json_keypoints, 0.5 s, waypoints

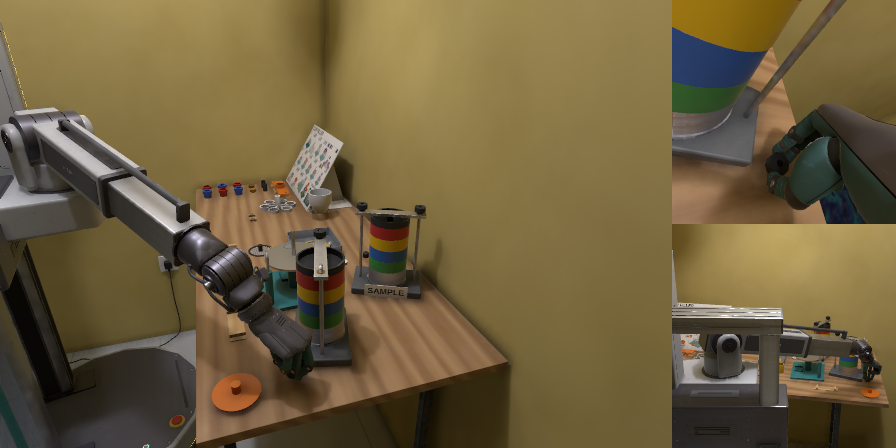R 411 -685 814, 0 0 -100, 65 -76 0, 20, tips 15 29 122, 24 64 123, 6 63 122, -8 29 72, -17 31 63. Base. Camera 204 -1240 1376, 43 80 -40, 88 -47 0
{"arm": {"points": [410.7, -685.5, 933.5, 397.7, -670.1, 813.6, 423.6, -700.1, 813.5], "thumb": [14.9, 29.2, 121.6], "index": [24.2, 64.4, 123.2], "middle": [6.1, 63.2, 122.4], "ring": [-8.0, 29.5, 71.6], "little": [-16.7, 30.6, 62.7]}, "base": [0.0, 0.0, 0.000]}

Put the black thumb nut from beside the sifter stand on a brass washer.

{"arm": {"points": [424.2, -709.6, 1039.7, 413.5, -703.0, 919.7, 434.7, -715.6, 919.6], "thumb": [16.9, 47.2, 115.6], "index": [22.6, 54.8, 121.3], "middle": [5.8, 55.2, 119.4], "ring": [-7.9, 27.9, 65.5], "little": [-15.7, 30.6, 58.7]}}
